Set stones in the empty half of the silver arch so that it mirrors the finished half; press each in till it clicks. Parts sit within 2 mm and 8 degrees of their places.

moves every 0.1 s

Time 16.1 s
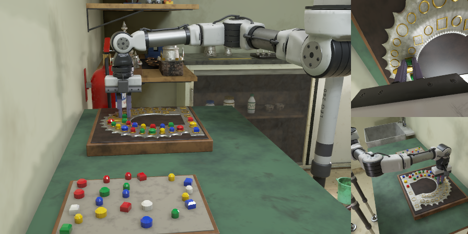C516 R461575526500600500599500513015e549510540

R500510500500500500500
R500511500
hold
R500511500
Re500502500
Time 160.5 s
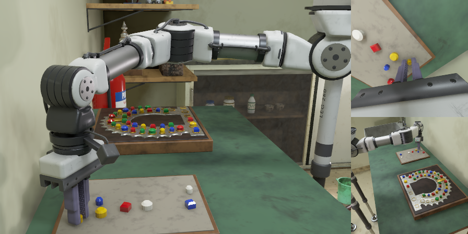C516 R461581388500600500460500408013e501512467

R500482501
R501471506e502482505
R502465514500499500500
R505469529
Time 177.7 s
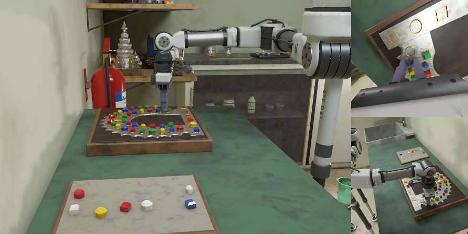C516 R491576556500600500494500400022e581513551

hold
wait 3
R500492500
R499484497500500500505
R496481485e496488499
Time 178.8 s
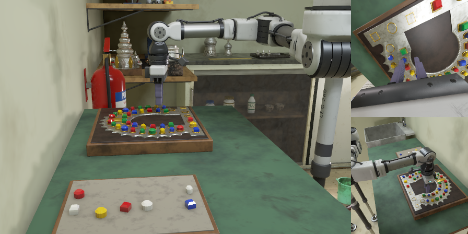C516 R487567539500600500495500400027e576508550

R485500448500499500500e478497496
R485500448e476498495
R485500448499499500500e472498493
R485500448e471498492
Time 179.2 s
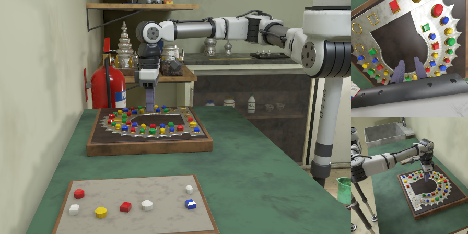C516 R481567516500600500496500400027e565506547

R486500448500499500500e469498490
R486500448500499500500e467500488
R485500448e466499486
R485500449499499501500e466498484
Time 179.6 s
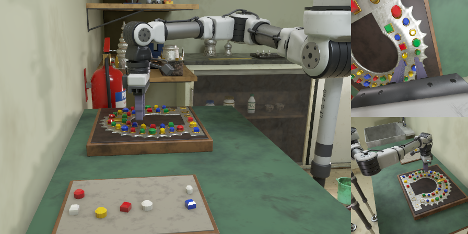C516 R476567494500600500498500400027e551506541

R486500449e465497481
R486500448500499500500
R485500448500499500500
R485500448
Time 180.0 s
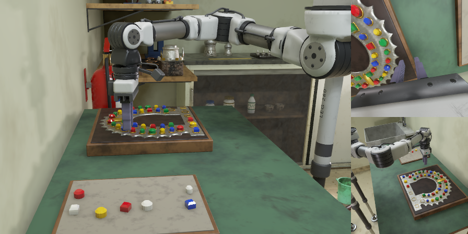C516 R470567472500600500499500400027e536505532

R486500448499499500500e465500471
R486500448500498500500e466497468
R485500448e468500467
R485500448500499501500e469501464
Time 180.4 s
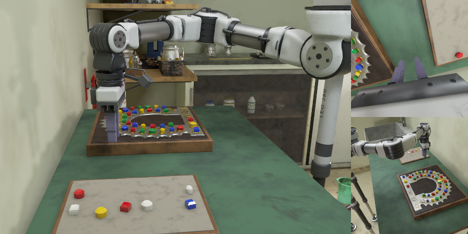C516 R465567449500600500501500400027e522505517

R485500449e471501462
R486500449e473501460
R486501449499499500500e474502457
R486503449e478503458
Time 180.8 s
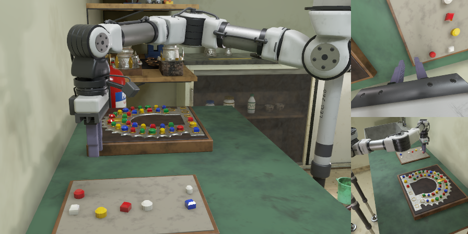C516 R459567427500600500502500400027e510506500

R487506452500499501500
R490512465
R494517479
R497516491
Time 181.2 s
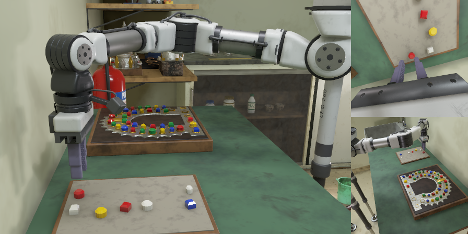C516 R455572411500600500503500400027e505509485

R499511497
hold
hold
hold
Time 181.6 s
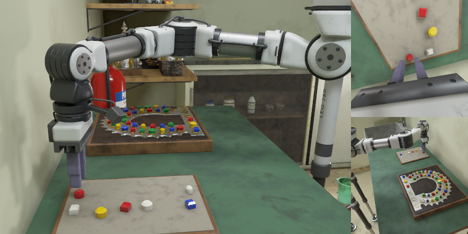C516 R455575411500600500503500400027e504511485

R500500500
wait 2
R500507500
R500514500
R500516500e500505500
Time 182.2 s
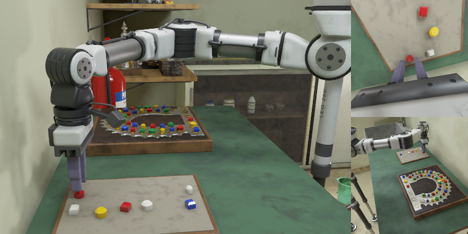C516 R455578410500600500503500400027e504513485

R500512500
R500507500
R500504500
R500502500
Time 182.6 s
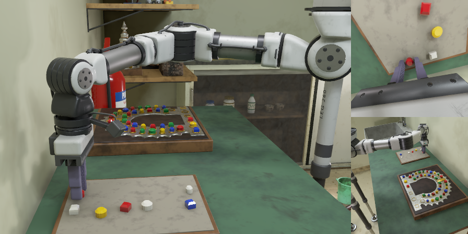C516 R455581410500600500503500400027e504514485

hold
R500500500500499500473
hold
hold
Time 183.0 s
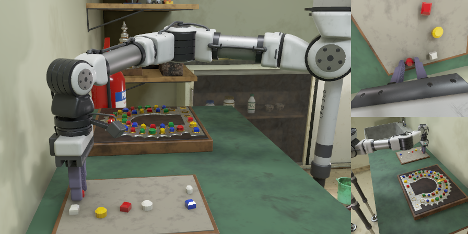C516 R455581410500600500503500400027e504514485

hold
hold
hold
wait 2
R500492500
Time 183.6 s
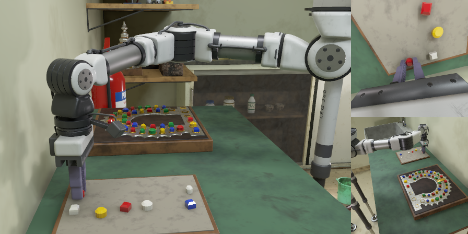C516 R455581410500600500503500400019e504514485

R500482501
R502470506500501500500
R504464514500503500500e506480513
R509469529500503499500e513480528
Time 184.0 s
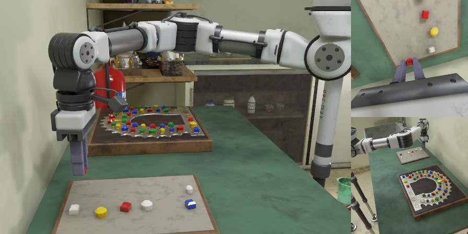C516 R456568415499600500501500400019e505508488

R514479543500503499500e519485540
R517490550500504500500e523492545
R517496551500504500500e526496545
R517500552500504499500e528499543
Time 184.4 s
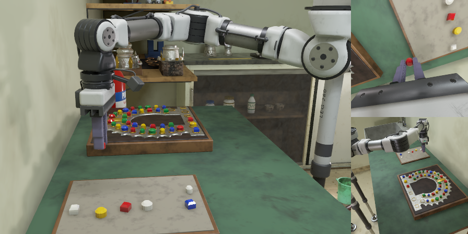C516 R463564436499600500496500400019e514504506

R517500552500503499500e530498540
R517500552500503499500e532499538
R517500552500504500500e534500536
R517500553500504500500e536501534
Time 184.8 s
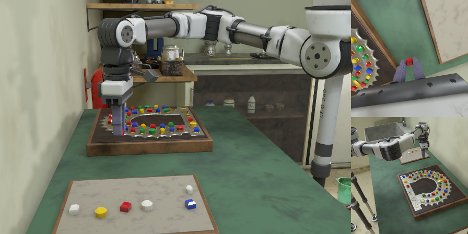C516 R469565459499600499490499400019e527504523

R518501553501503500500e537501531
R518500552501504499500e538500528
R517500552500504499500e539499525
R517500552500503500500e539500522
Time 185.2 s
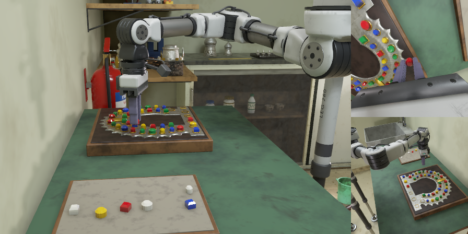C516 R476565481500600499485499401019e543504537

R517500552500503500500e540500520
R517500552500504500500e539501517
R517500553500504499500e539500515
R517500553501504499500
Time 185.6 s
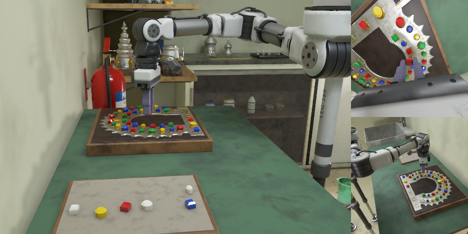C516 R483565504500600499480499402019e560504545

R517500552501504500500
R517501552500503500500
R518500552500503500500e532501506
R518500552500504500500e529499504
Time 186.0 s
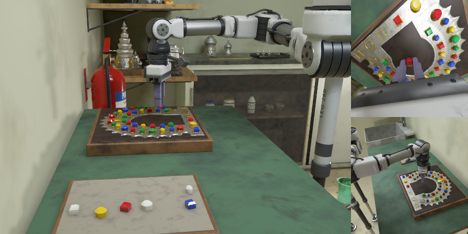C516 R490565527500600499475499403019e575506549

R517500552501504500500e526501503
R517501552501504500500e521502502
R516503549500503500500e519502501
R513507539500502500500e515504501
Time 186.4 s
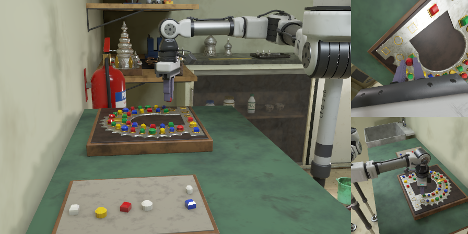C516 R496566548500600499470499405019e585506551

R509510528e509506501
R505511514501501499500e503506501
R502510505
hold
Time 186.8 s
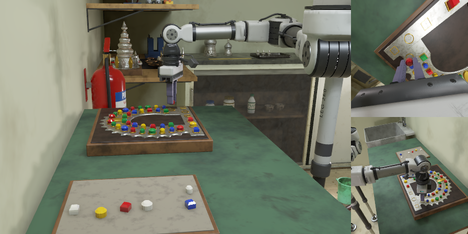C516 R498570554500600500469500405019e587509551

hold
hold
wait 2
R500505499
R500509499
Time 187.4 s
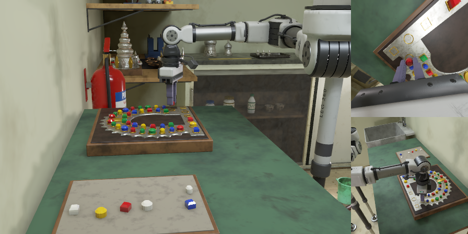C516 R498571553500600500469500405019e587510551

R499510500
R500509500
R500508500
R500507500
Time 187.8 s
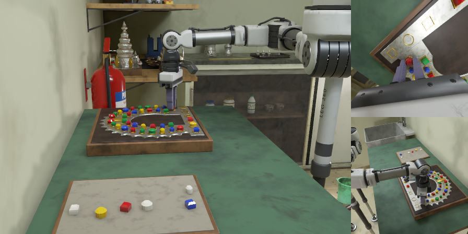C516 R498575554500600500469500405019e587512551

R500506499
R500508499
R500509499
R500510499499500500500
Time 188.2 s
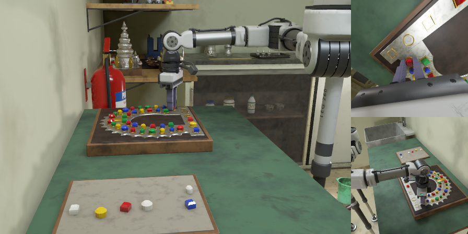C516 R498575554500600500469500405019e587512551

hold
hold
R499505499
R499502499500500500510
R499501499500500500508
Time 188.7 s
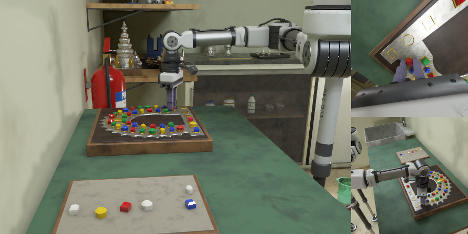C516 R498575554500600500469500405019e587513551

hold
hold
hold
hold
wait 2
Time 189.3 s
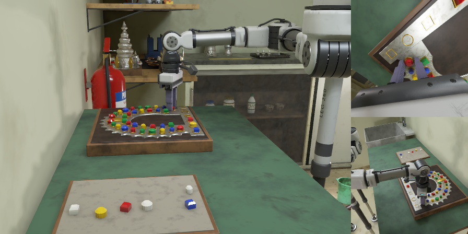C516 R498575553500600500469500405027e587513551

R500492500e500491499
R500484498500500500494e500488499
R498480484e498488499
R495482467
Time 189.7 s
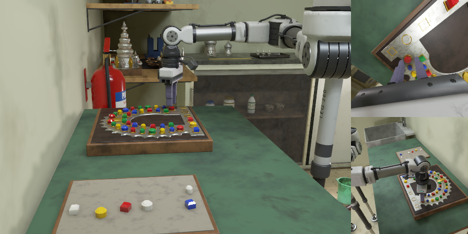C516 R497570551500600500469500405027e587509551

R493489454
R492496447e487495499
R492499445499499500500e485496499
R492500445e480496498
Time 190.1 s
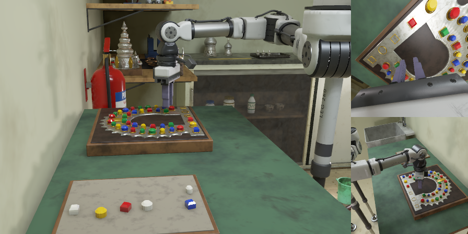C516 R495567529500600500469500405021e582506550

R492500445e476498497
R492500444500499500500e473497496
R492500444e469497494
R492499445e468496493
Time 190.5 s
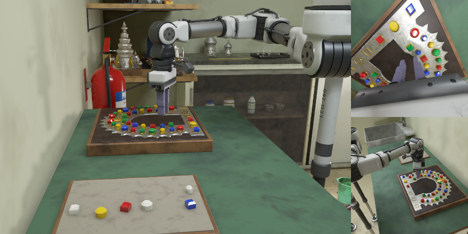C516 R492567505500600501470500405021e570505548

R492500445e464497490
R492500445499499500500e463496488
R492500445
R492500445
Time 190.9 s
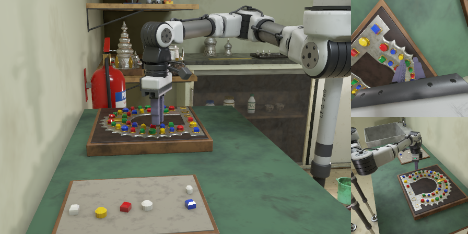C516 R489567482500600500471500404021e555503542

R492500445
R492500445e458497476
R492500445500499501500e458495472
R492500445e458497468
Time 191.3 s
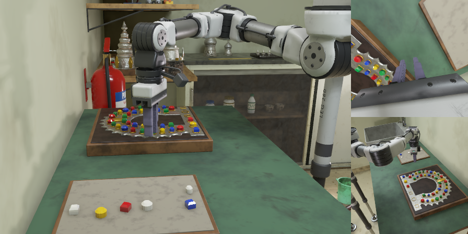C516 R487567458500600500472500404021e537502532

R492500445499499500500e460499466
R492500445e462501464
R492500445e464500461
R492500444e466500458
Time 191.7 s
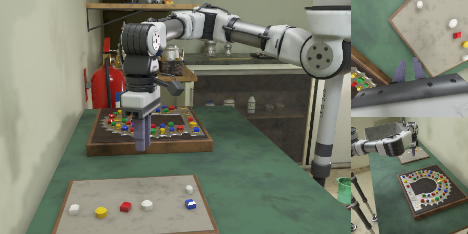C516 R484567434500600500472500404021e521502515

R492500445500499500500e469501457
R492500445e472500455
R492502446
R493506449500499501500
